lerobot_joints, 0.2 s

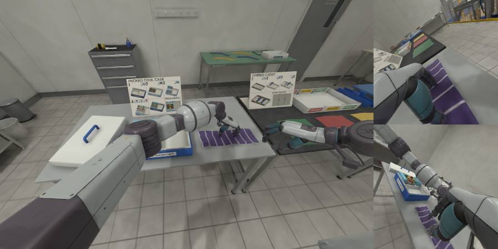R joints 70 110 -79 129 -40 16 117, 456 -425 242, 27 21 -94, 74 58 35, 26, tips 21 35 154, 30 81 154, 6 81 154. L joints 83 -8 -86 50 92 -51 -43, 696 -363 31, 0 0 -100, 3 100 0, 79, tips 21 -8 154, 30 -108 155, 6 -108 155. Torso joints 525. Base. Head -7 44. Camera 163 -10 684, 71 -9 -69, -12 -99 0
{"right_j1.pos": 70.4, "right_j2.pos": 109.6, "right_j3.pos": -78.5, "right_j4.pos": 129.5, "right_j5.pos": -39.6, "right_j6.pos": 15.9, "right_j7.pos": 116.6, "right_grip.pos": 21, "right_thumb_x.pos": 21.5, "right_thumb_y.pos": 34.9, "right_thumb_z.pos": 153.7, "right_index_x.pos": 29.9, "right_index_y.pos": 81.2, "right_index_z.pos": 154.3, "right_middle_x.pos": 6.0, "right_middle_y.pos": 80.6, "right_middle_z.pos": 154.5, "left_j1.pos": 83.1, "left_j2.pos": -8.1, "left_j3.pos": -86.0, "left_j4.pos": 50.1, "left_j5.pos": 92.3, "left_j6.pos": -51.0, "left_j7.pos": -43.0, "left_grip.pos": 67, "left_thumb_x.pos": 21.0, "left_thumb_y.pos": -8.1, "left_thumb_z.pos": 153.9, "left_index_x.pos": 29.9, "left_index_y.pos": -107.5, "left_index_z.pos": 155.0, "left_middle_x.pos": 5.9, "left_middle_y.pos": -108.2, "left_middle_z.pos": 154.6, "t1.pos": 525.1, "forward.pos": 0.0, "left.pos": 0.0, "turn_left.pos": 0.0, "pan.pos": -7.1, "tilt.pos": 44.0}

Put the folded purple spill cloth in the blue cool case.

{"right_j1.pos": 70.5, "right_j2.pos": 109.6, "right_j3.pos": -78.6, "right_j4.pos": 129.5, "right_j5.pos": -39.6, "right_j6.pos": 15.9, "right_j7.pos": 116.5, "right_grip.pos": 22, "right_thumb_x.pos": 21.4, "right_thumb_y.pos": 34.7, "right_thumb_z.pos": 153.3, "right_index_x.pos": 29.7, "right_index_y.pos": 81.6, "right_index_z.pos": 154.2, "right_middle_x.pos": 6.1, "right_middle_y.pos": 81.2, "right_middle_z.pos": 154.0, "left_j1.pos": 82.8, "left_j2.pos": -8.2, "left_j3.pos": -86.0, "left_j4.pos": 49.9, "left_j5.pos": 92.0, "left_j6.pos": -50.8, "left_j7.pos": -43.2, "left_grip.pos": 67, "left_thumb_x.pos": 21.1, "left_thumb_y.pos": -8.3, "left_thumb_z.pos": 153.9, "left_index_x.pos": 29.9, "left_index_y.pos": -107.7, "left_index_z.pos": 155.0, "left_middle_x.pos": 5.9, "left_middle_y.pos": -108.1, "left_middle_z.pos": 154.6, "t1.pos": 525.2, "forward.pos": 0.0, "left.pos": 0.0, "turn_left.pos": 0.0, "pan.pos": -7.0, "tilt.pos": 44.0}
